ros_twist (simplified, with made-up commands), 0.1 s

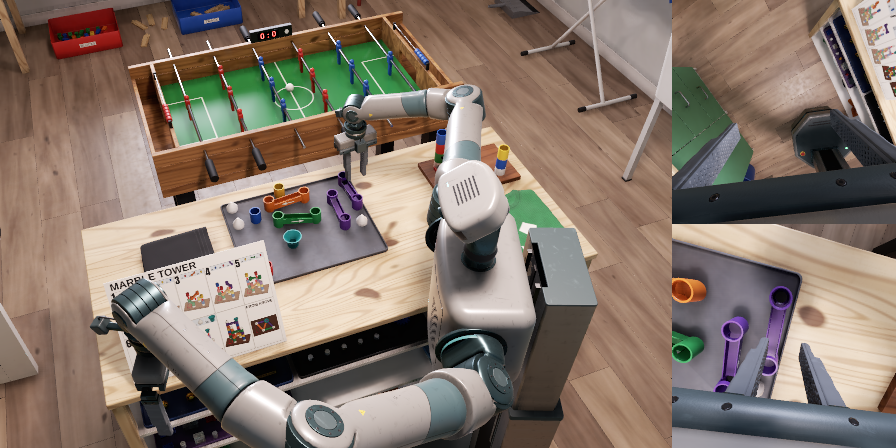R 303 -775 104, 0 0 -100, -89 -45 0, 43. L 629 272 500, 0 0 -100, 0 -100 0, 128. Base. Camera 295 916 1610, 3 -70 -72, -100 -3 -2

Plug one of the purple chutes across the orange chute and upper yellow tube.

right_twist: {linear: {x: 0.026, y: -0.001, z: -0.040}, angular: {x: 0.00, y: 0.00, z: -0.06}}
right_gripper: {position: 0.043}
left_twist: {linear: {x: 0.000, y: 0.000, z: 0.000}, angular: {x: 0.00, y: 0.00, z: 0.00}}
left_gripper: {position: 0.128}
cmd_vel: {linear: {x: 0.000, y: 0.000}, angular: {z: 0.00}}
